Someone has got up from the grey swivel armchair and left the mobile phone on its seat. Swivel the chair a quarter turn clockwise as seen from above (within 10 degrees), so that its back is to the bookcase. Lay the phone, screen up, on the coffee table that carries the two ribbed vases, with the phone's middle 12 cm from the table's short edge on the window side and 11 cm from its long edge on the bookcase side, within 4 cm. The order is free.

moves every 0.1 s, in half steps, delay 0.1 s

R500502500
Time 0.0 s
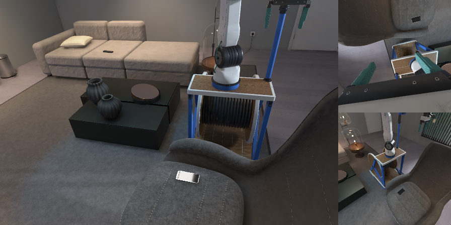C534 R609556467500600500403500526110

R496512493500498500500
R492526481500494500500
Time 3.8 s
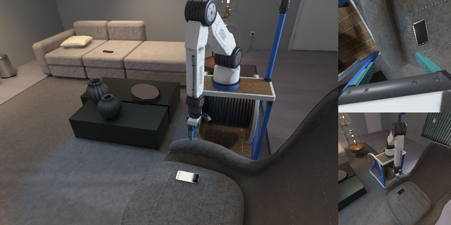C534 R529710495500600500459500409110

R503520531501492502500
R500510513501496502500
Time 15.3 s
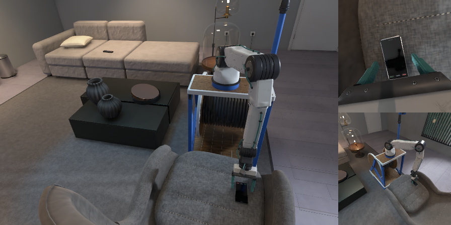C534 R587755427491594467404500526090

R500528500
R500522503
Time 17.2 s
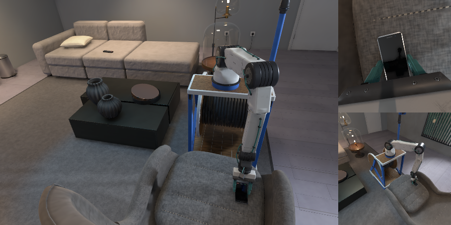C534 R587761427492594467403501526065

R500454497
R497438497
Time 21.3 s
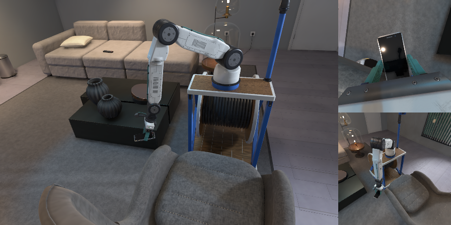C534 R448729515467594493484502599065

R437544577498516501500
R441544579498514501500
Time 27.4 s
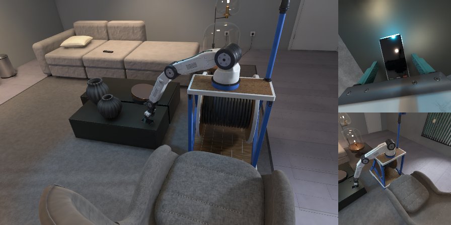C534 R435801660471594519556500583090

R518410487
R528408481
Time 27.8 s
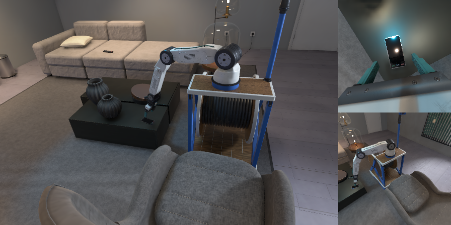C534 R440781657471594520556500583090

R528444481
R520464486
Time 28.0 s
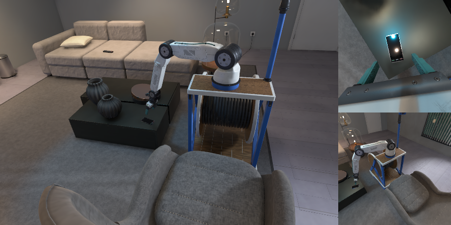C534 R444773655471594520556500583090

R510484494
hold
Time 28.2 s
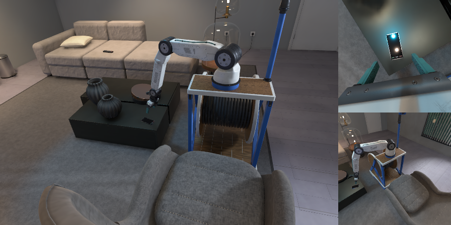C534 R446770653471594519556500583090

hold
hold
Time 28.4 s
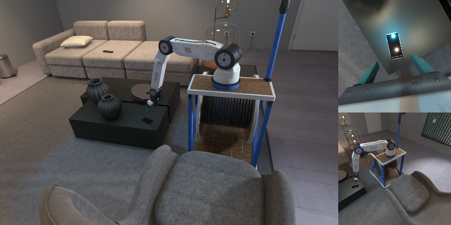C534 R446769653471594519556500583090

hold
hold
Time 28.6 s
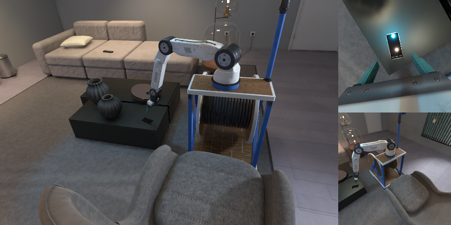C534 R446769653471594519556500583090

hold
hold
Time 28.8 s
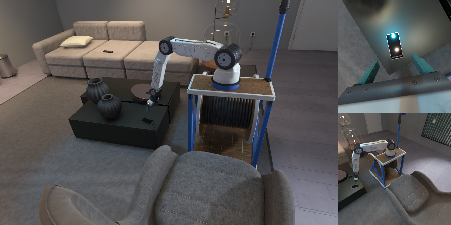C534 R446770653471594519556500583090

hold
hold
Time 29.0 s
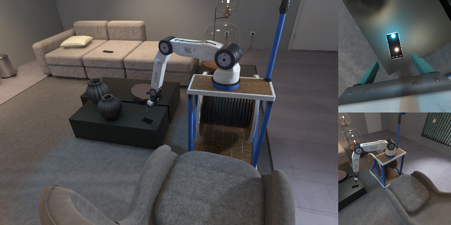C534 R446770653471594519556500583090

done
